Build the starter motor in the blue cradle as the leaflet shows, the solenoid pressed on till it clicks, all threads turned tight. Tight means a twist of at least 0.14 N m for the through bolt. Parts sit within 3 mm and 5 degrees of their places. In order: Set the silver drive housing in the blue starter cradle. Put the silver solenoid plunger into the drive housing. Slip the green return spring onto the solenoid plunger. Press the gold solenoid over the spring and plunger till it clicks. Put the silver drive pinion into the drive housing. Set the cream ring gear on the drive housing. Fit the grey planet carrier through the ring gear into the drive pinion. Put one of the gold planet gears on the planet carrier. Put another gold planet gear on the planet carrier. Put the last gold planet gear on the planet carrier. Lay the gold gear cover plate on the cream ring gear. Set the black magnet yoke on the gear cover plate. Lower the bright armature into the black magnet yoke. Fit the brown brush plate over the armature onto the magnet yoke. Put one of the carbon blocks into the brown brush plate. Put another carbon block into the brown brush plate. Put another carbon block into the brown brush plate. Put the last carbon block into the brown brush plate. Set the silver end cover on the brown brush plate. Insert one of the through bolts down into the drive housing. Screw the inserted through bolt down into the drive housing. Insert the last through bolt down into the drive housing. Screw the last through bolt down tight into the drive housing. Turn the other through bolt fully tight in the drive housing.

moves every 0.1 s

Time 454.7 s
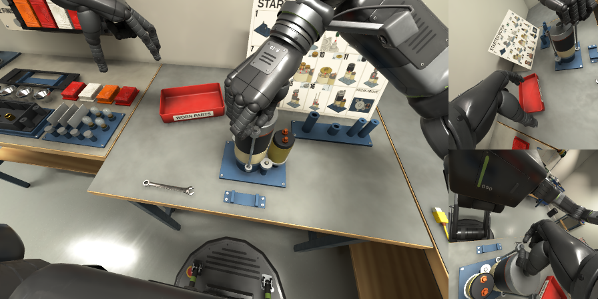C557 R509566301490599491427487433006t517531606i518562607m506543573r490541565l479540559e591555293 L448554342501600500409501458094t515508624i524399625m506398625r490459566l479461559e378546288

hold
hold
hold
R500499499500499500500t501499501
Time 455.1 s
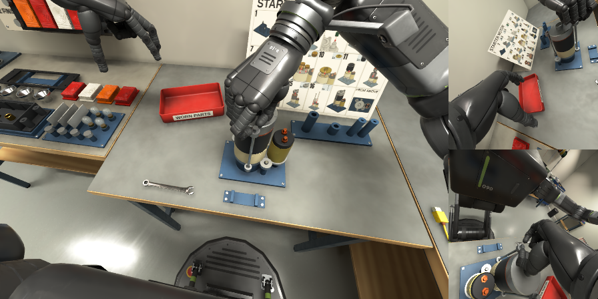C557 R509566301491599492427488433006t517532606i518562607m506543573r490540565l479539559e590555293 L448554342501600500409501458094t515508624i524399625m506398625r490459566l479461559e378546288

hold
R501499499500498500500t500503501i500497501m500500501r500500501l500500501
R501500499500493500500t500505500i500496501
R501500499500490500500i500496501
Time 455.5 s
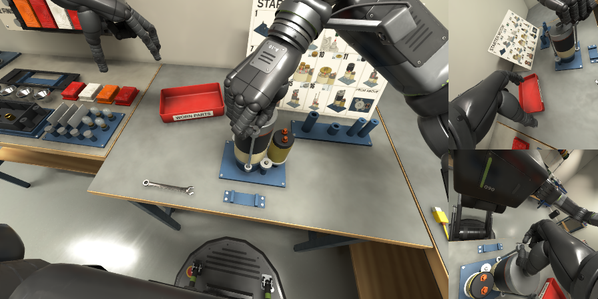C557 R509565302491599491430488430004t517533607i518560608m506543574r490540566l479539560e589555294 L448554342501600500409501458094t515508624i524399625m506398625r490459566l479461559e378546288

R500500499500491500500t500499500i501495500
R499500498501494500500i501494500
R500500498501499500500i500499499
R501500499500509500500t500504498i500497497m500500499r500500499l500500499e510497496
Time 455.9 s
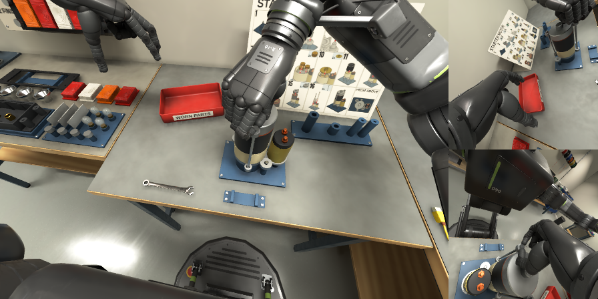C557 R509566301492599491436488424002t518532606i519555609m506543574r490540566l478539560e586555295 L448554342501600500409501458094t515508624i524399625m506398625r490459566l479461559e378546288

R502500500500530500500m500500497r500500497l501500497
R502500500500548500500t500505498
R502499498500556500500i500497499m500500497r500500497
R502499498500558501500m500500497r500501498l500501498e544482467
